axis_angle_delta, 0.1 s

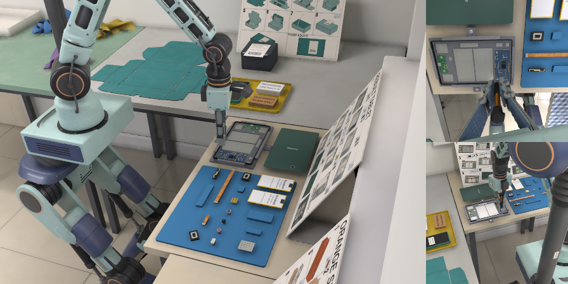R 417 121 843, -4 0 -100, 25 -97 -1, 12. Base. Camera 889 -959 1642, -35 75 -57, 93 37 -8

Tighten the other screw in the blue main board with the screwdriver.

position: -0.2 -0.2 -1.0; rotation: -0.02 0.00 -1.00 26.9; gripper: 0.6
